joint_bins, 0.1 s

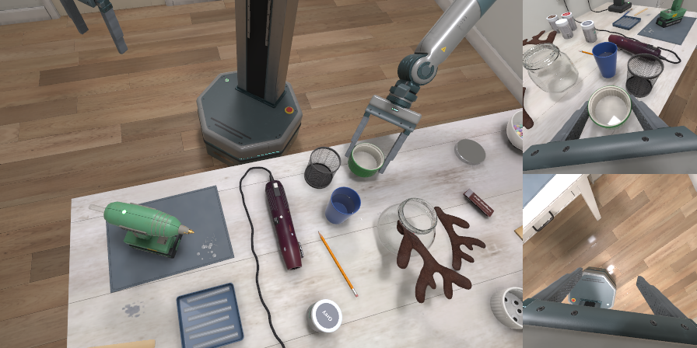R joints 94 34 -82 112 -83 98 -102, 544 -131 219, 0 0 -100, 0 -100 0, 128. L joints 56 111 -96 122 25 -13 64, 412 623 66, 71 1 -71, 1 -100 0, 88. Torso joints 644. Camera 936 560 772, -42 -20 -88, -51 86 5

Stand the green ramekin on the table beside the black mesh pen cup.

128 128 128 128 128 128 128 255 129 127 126 128 126 128 130 157 128
